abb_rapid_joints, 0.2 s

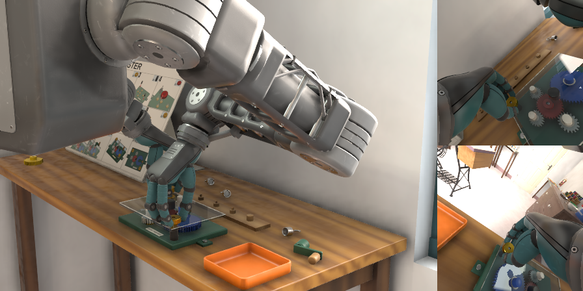R joints 54 20 -77 92 93 -94 -93, 348 3 857, 0 -1 -100, -96 28 -1, 21, tips 15 28 124, 24 63 126, 6 64 125, -10 40 61. L joints 58 52 -84 115 39 -51 43, 485 124 858, 0 1 -100, -85 52 1, 20, tips 16 -29 124, 24 -65 125, 5 -64 125, -10 -41 62. Torso joints 371. Base. Camera -546 -700 1278, 80 54 -24, 56 -83 -1
T_ROB_R: MoveAbsJ [53.9,19.5,-76.7,92.3,92.9,-94.2,-93.4], vmax, fine, tool0;
T_ROB_R: g_MoveTo 20.7;
T_ROB_R: Set_thumb [14.9,27.9,124.2];
T_ROB_R: Set_index [24.3,63.1,125.6];
T_ROB_R: Set_middle [6.4,64.3,125.2];
T_ROB_R: Set_ring [-9.9,40.1,60.8];
T_ROB_L: MoveAbsJ [57.5,52.3,-84.4,115.1,38.7,-51.1,43.3], vmax, fine, tool0;
T_ROB_L: g_MoveTo 20.0;
T_ROB_L: Set_thumb [15.5,-29.4,124.0];
T_ROB_L: Set_index [23.6,-64.7,124.9];
T_ROB_L: Set_middle [5.5,-64.2,125.1];
T_ROB_L: Set_ring [-9.8,-40.6,61.6];
Set_torso [370.6];
Set_base [0.0,0.0,0.0];

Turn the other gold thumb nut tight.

T_ROB_R: MoveAbsJ [50.3,24.8,-73.6,97.6,90.9,-84.6,-79.0], vmax, fine, tool0;
T_ROB_R: g_MoveTo 5.6;
T_ROB_R: Set_thumb [16.4,42.5,119.6];
T_ROB_R: Set_index [22.9,55.3,122.6];
T_ROB_R: Set_middle [6.1,57.4,122.8];
T_ROB_R: Set_ring [-9.9,40.1,59.2];
T_ROB_L: MoveAbsJ [69.8,53.2,-97.1,110.4,59.7,-37.1,16.9], vmax, fine, tool0;
T_ROB_L: g_MoveTo 5.5;
T_ROB_L: Set_thumb [16.5,-43.8,119.5];
T_ROB_L: Set_index [22.6,-59.9,123.1];
T_ROB_L: Set_middle [5.7,-57.3,122.1];
T_ROB_L: Set_ring [-9.8,-40.6,58.7];
Set_torso [371.9];
